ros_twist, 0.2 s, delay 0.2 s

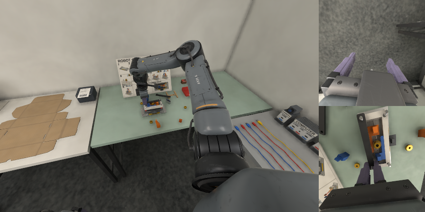R 337 -700 876, -1 -3 -100, -34 94 -2, 15. L 487 -49 774, 0 0 -100, 0 -100 0, 94. Base. Head -84 44. Camera 168 -82 1446, 7 -72 -69, -99 -10 0

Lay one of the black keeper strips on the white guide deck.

right_twist: {linear: {x: -0.010, y: -0.003, z: 0.000}, angular: {x: 0.00, y: 0.00, z: 0.00}}
right_gripper: {position: 0.000}
left_twist: {linear: {x: 0.000, y: 0.000, z: 0.000}, angular: {x: 0.00, y: 0.00, z: 0.00}}
left_gripper: {position: 0.094}
cmd_vel: {linear: {x: 0.000, y: 0.000}, angular: {z: 0.00}}
head: {pan: 0.00, tilt: 0.00}
